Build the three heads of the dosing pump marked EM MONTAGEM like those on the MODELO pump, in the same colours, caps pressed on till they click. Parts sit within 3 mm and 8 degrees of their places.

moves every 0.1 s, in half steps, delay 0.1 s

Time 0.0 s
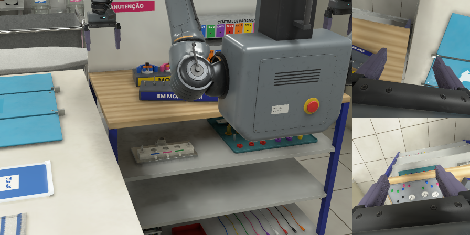C525 R648607664500600500404500471094e678540594 L434620652500600500404500471094e495547605

hold
B500499502
B499498509
B499496518
B499494527
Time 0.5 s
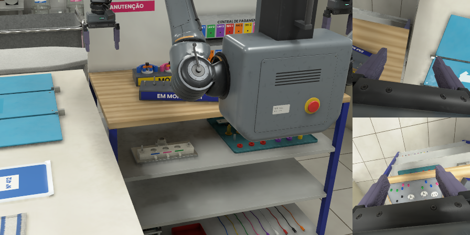C525 R647607666500600500405500469094e678540595 L433620649500600500405500469094e495547604

B498492536
B498491544
B498489551
B497487557
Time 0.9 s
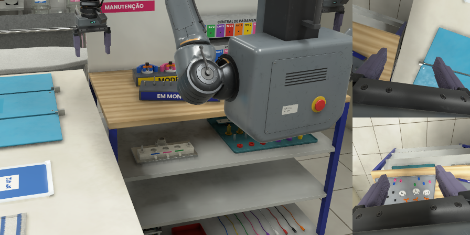C525 R635607676500600500410500456094e675540611 L426620629500600500410500456094e494547593

B497486563
B497485569
B497484573
B497483576
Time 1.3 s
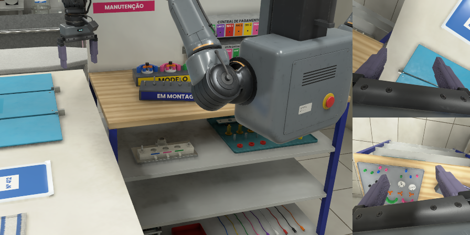C525 R616607687500600500421500439094e668540632 L420620598500600500421500439094e494547577

B496482579
B496482581
B497482581
B497483580
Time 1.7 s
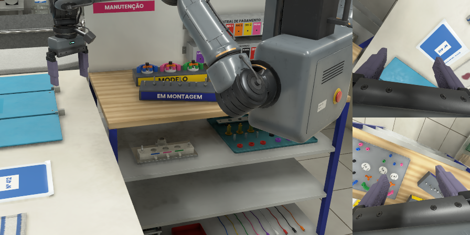C525 R590607695500600500438500421094e654540655 L422620561500600500438500421094e499547558

B497483578
B497483575
B497484572
B497485568
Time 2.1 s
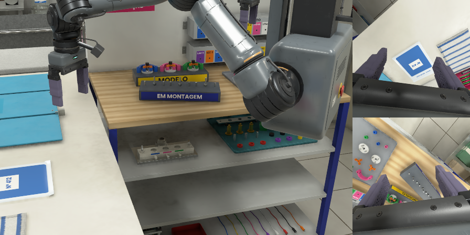C525 R564607697500600500458500409094e636540672 L432620528500600500458500409094e508547542

B497486562
B497488555
B498490549
B498491542
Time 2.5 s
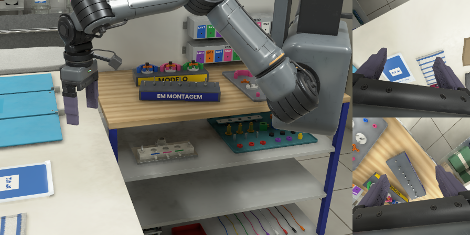C525 R545607694500600500475500403094e620540682 L445620504500600500475500403094e516547532

B498493533
B498495525
B499496516
B500498507
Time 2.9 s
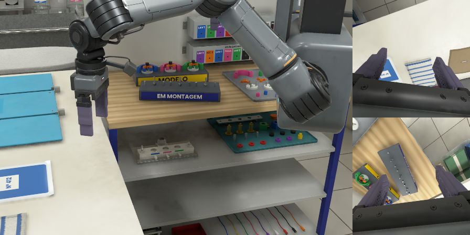C525 R537607691500600500483500401094e612540686 L452620494500600500483500401094e521547528

hold
hold
hold
hold
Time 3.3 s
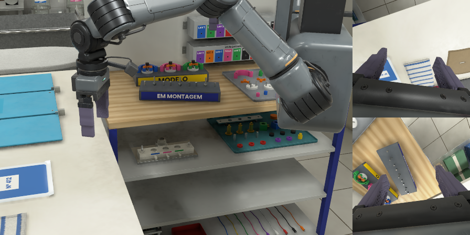C525 R537607691500600500483500401094e612540686 L452620494500600500483500401094e521547528

hold
R500500502
R501502506500496500500
R504504515500492502500
R506506525500488502500
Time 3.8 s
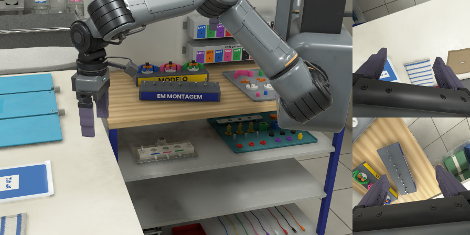C525 R537608693499600500486500401094e613541687 L452620494500600500483500401094e521547528

R508510533500482502500
R510512541500478502500
R516516547500474502500e517506504
R520520555501470504500e520508505
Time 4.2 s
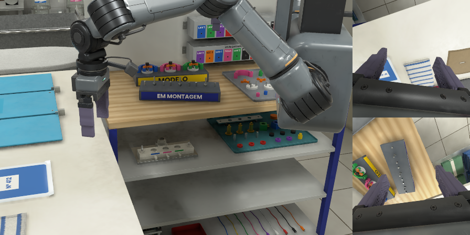C525 R540611702498600500502500400094e616542688 L452620494500600500483500401094e521547528

R524522560501466504500
R531526564501462504500
R536532567503460503500
R540536568504458501500
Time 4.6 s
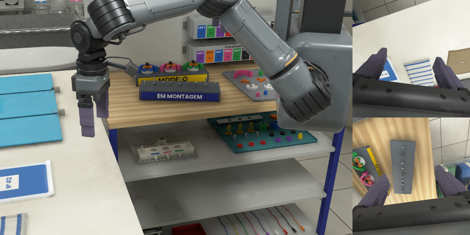C525 R546617716495600499530501405094e621546691 L452620494500600500483500401094e521547528

R545540569504456501500
R551544570504454501500
R556546566504454501500
R559548561504454499500e528524511
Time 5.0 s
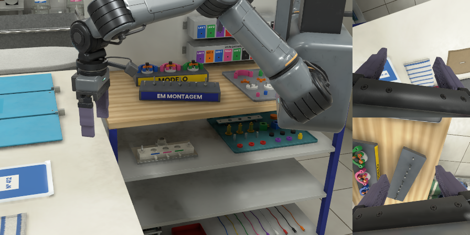C525 R557626731494600500561503421094e626549692 L452620494500600500483500401094e521547528

R560552557504454499500e526526514
R561554552504456499500e525524510
R563552546503458497500e523522509
R561550538503458495500e520522507
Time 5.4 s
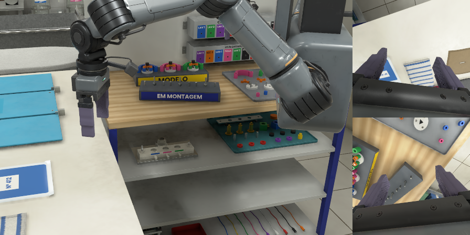C525 R571638742495600500584504445094e632555695 L452620494500600500483500401094e521547528

R558548533503460495500e518518506
R555546527501464496500e516518506
R550542524501468498500e516516506
R542536518501474498500e514514505
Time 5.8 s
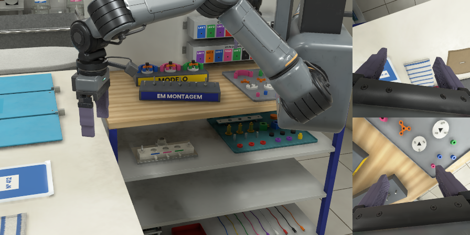C525 R583648749498600500596502471094e635559697 L452620494500600500483500401094e521547528

R536530513501478496500e509512504
R527524510500482498500e507510502
R520518507500488498500e504506501
R511510503501492498500e502504501
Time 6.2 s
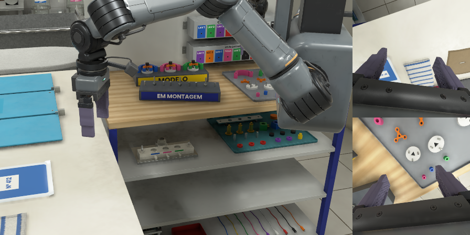C525 R589654751500600500599500484094e637561697 L452620494500600500483500401094e521547528

hold
R500500500500500500500
hold
hold
R500514500500500500472
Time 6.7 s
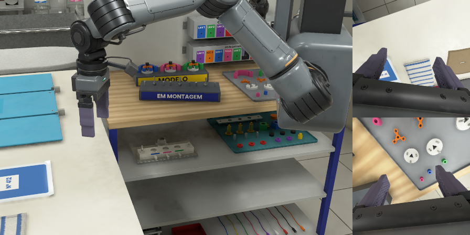C525 R590654751500600500599500486094e637561697 L452620494500600500483500401094e521547528

R500532498
R500558498
R502580500
R502590500
